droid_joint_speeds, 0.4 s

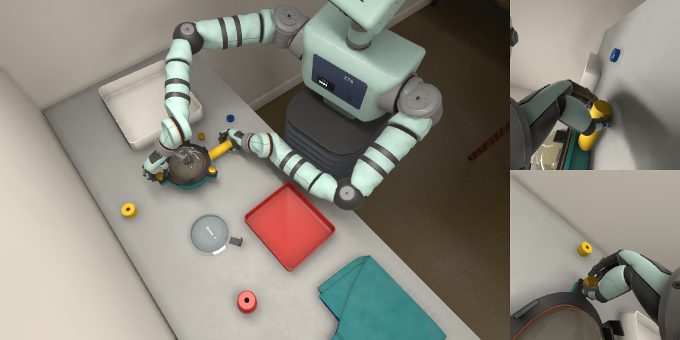R joints 93 58 -88 84 80 -76 103, 658 -255 89, 0 0 -100, 92 -40 0, 18, tips 13 24 104, 18 55 105, 2 55 106. L joints 72 16 -76 95 43 -34 13, 406 -215 20, 36 -38 -85, 16 92 -35, 25, tips 13 -19 104, 18 -57 105, 4 -57 105. Torso joints 195. Base. Camera 810 274 979, -36 -32 -88, -67 74 1

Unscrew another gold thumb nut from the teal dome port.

[-0.34, 0.21, 0.41, -0.25, 0.89, 1.02, -3.24, 0.95, 0.000, 0.000, 0.000, 0.000, 0.000, 0.000, 0.000, 0.000, 0.000, 0.00, 0.00, 0.00, 0.00, 0.00, 0.00, 0.00, 0.87, 0.000, 0.000, 0.000, 0.000, 0.000, 0.000, 0.000, 0.000, 0.000, 0.000, 0.000, 0.000, 0.000]
